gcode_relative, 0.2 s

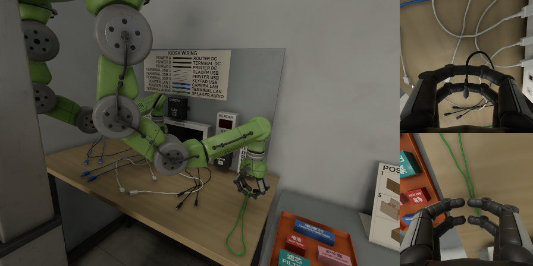R 414 -453 923, 5 0 -100, 17 99 0, 3, tips 19 -9 131, 18 10 130, -18 9 131, -18 -9 130. L 481 44 955, -1 -4 -100, 95 -33 0, 0, tips 19 5 129, 18 -4 129, -18 -10 129, -18 10 129. Base. Camera -247 -581 1336, 85 46 -28, 49 -87 6

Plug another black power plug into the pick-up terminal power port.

T1 G91 G1 X0.0 Y0.0 Z0.0 A0.0 B0.0 C0.0 S2.6
T2 G91 G1 X5.8 Y21.3 Z-0.1 A0.1 B-0.5 C19.1 S0.5
